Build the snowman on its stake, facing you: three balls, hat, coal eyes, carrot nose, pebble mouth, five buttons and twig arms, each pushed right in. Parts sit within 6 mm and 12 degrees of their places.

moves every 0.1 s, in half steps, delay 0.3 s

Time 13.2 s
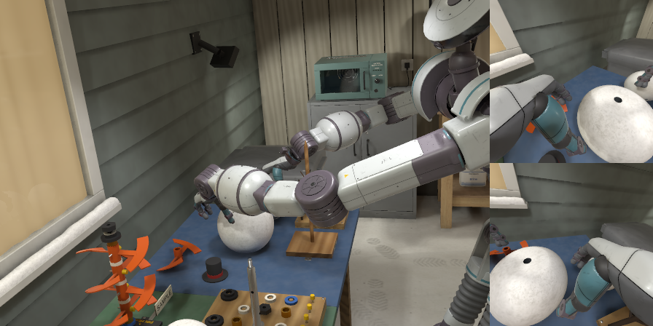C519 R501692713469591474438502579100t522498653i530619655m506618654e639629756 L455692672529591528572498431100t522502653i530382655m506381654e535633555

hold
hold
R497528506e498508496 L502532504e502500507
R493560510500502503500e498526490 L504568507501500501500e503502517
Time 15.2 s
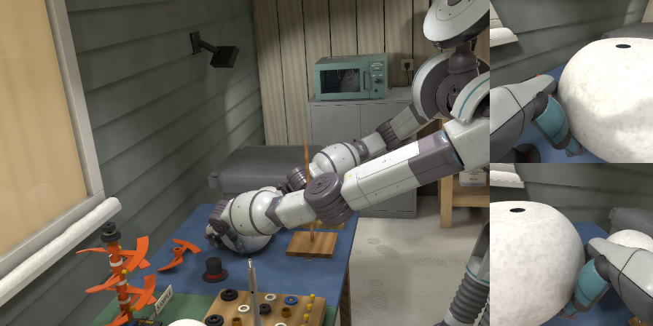C519 R493725711467591473440501580102t519497653i528620654m506618654e634653744 L460726679529591530573499432103t519503653i528379654m506381654e542642571

R482494481 L522496523t506497502
R485488481t508504502i504496501 L522490526t507496502i505507502
R487478482t510504502i505495501 L522480526t508495502i505508502
R487466482t511505502 L522470526t510494502i505509502
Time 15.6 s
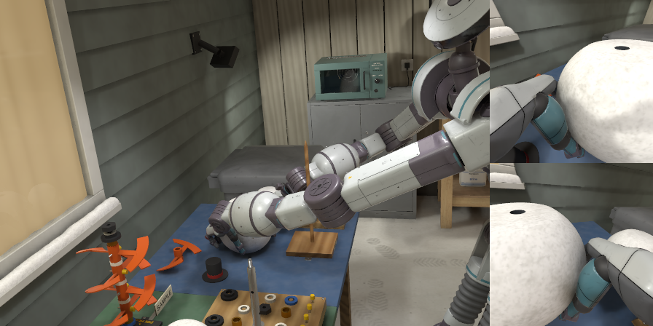C519 R492725710466590472439502580104t516495652i527621654m506618654e634653744 L461726679530590531574499433105t517505652i527378653m506381654e542643570

R488456483t512506502i505495502e473488502 L522460526t507494502i504509502m500501500
R490456482t513507502i505495502 L523458525t506491502i503510502m500502500
R491468483t514507502 L525468526t506489502i503511502m500503500
Rt515508502i506493502 Li503510502
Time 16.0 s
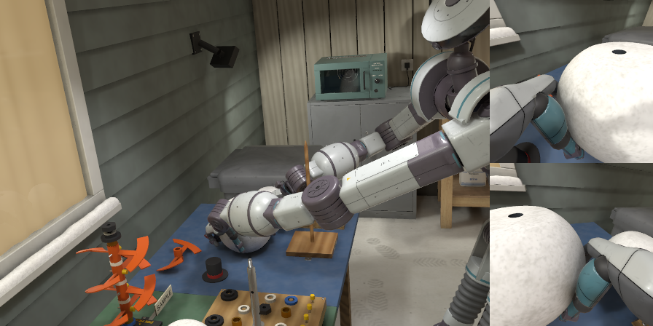C519 R492721710466590472439502579104t516495652i528620654m506618654e634651745 L461722679530590531574499433107t516507652i527377653m506381654e540642566

Rt516508502i505492502 Lt508492502i504509502m500501500
Rt516509502i505492502 Lt508495502i504507502m500499500
R488488483t516509502i504492502 Lt508497502
R483470484t516510502i504491502 L516474526t508498502i504506502m500498500e493476510
